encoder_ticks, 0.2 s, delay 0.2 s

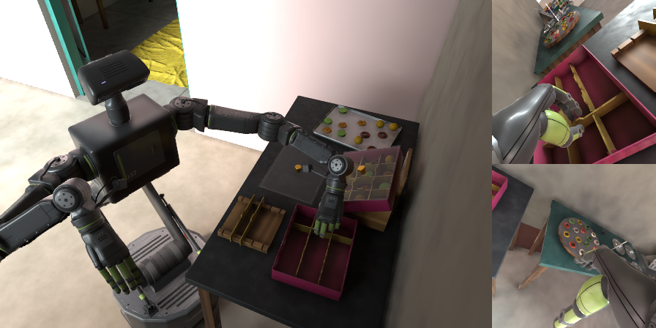R joints 98 63 -63 123 -100 98 -124, 424 -250 238, 0 0 -100, 100 0 0, 96, tips 15 -12 123, 21 106 124, 4 106 125, -13 107 122, -28 104 102. L joints 80 43 -73 47 115 -73 -69, 617 319 43, 5 -6 -100, -42 90 -7, 14, tips 15 -32 124, 24 -62 125, 6 -61 125, -10 -40 61, -22 -41 54. Torso joints 327. Base. Camera 998 -361 1053, -53 49 -69, 69 73 -2
3168,2769,1332,3445,912,3158,635,96,15,-12,123,21,106,124,4,106,125,-13,107,122,-28,104,102,2955,2540,1213,2578,3361,1218,1268,14,15,-32,124,24,-62,125,6,-61,125,-10,-40,61,-22,-41,54,327,0,0,2048

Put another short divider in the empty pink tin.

3168,2769,1332,3445,912,3158,635,96,15,-12,123,21,106,124,4,106,125,-13,107,122,-28,104,102,2964,2541,1215,2581,3358,1211,1276,14,15,-33,124,24,-62,125,7,-61,125,-10,-40,64,-22,-39,59,327,0,0,2048
